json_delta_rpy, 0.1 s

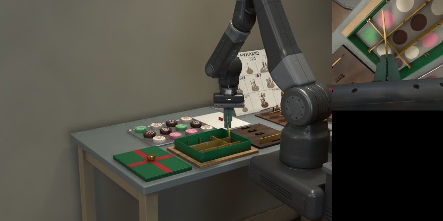R 464 19 95, 0 0 -100, 47 88 -1, 2. Base. Camera -1036 982 685, 87 -41 -29, -43 -90 -1

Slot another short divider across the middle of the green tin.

{"arm": {"position": {"x": -0.9, "y": 14.6, "z": -0.6}, "rotation": {"roll": 0.2, "pitch": 0.1, "yaw": 4.1}, "grip": 0.00}}
